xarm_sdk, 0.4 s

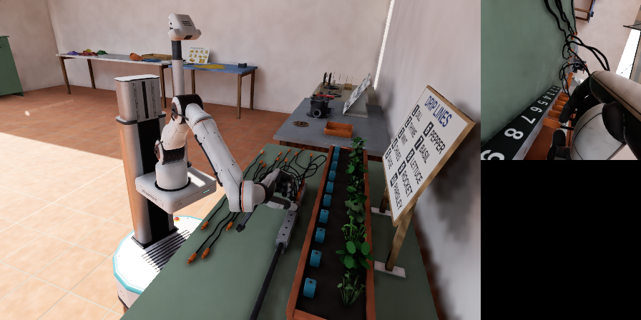R 701 81 868, 56 72 -42, -78 62 2, 5, tips 25 48 155, 26 85 156, 9 62 105, -14 57 93, -30 55 84. Base. Camera 1108 -687 1420, -60 68 -43, 74 67 3
arm.set_servo_cartesian([701.4, 81.4, 868.1, 177.3, 65.2, -131.0])
arm.set_gripper_position(28)
arm.move_thumb(24.5, 47.7, 154.6)
arm.move_index(25.7, 85.1, 156.3)
arm.move_middle(9.0, 62.0, 105.4)
arm.move_ring(-14.0, 57.1, 93.5)
arm.move_little(-30.1, 55.4, 84.3)
base.move(0.0, 0.0, 0.0)

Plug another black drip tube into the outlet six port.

arm.set_servo_cartesian([701.1, 83.3, 873.7, 178.7, 63.7, -129.8])
arm.set_gripper_position(27)
arm.move_thumb(24.7, 47.8, 154.6)
arm.move_index(25.6, 84.7, 156.2)
arm.move_middle(9.0, 62.3, 106.0)
arm.move_ring(-14.0, 57.1, 94.5)
arm.move_little(-29.9, 55.4, 83.9)
base.move(-0.1, -0.1, 0.0)
